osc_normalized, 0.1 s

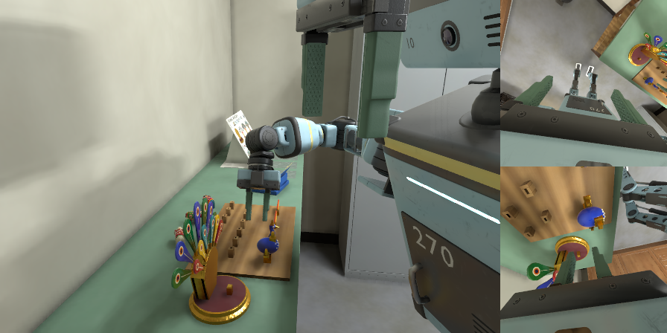R 332 -406 150, 16 42 -89, -93 36 0, 32. L 365 94 485, 0 0 -100, 0 -100 0, 110. Base. Camera 503 379 525, -18 -94 -28, -98 20 -1

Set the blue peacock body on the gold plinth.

[-0.065, 0.003, -0.032, -0.098, 0.033, 0.005, 0.42, 0.000, 0.000, 0.000, 0.000, 0.000, 0.000, -1.00, 0.000, 0.000, 0.000]
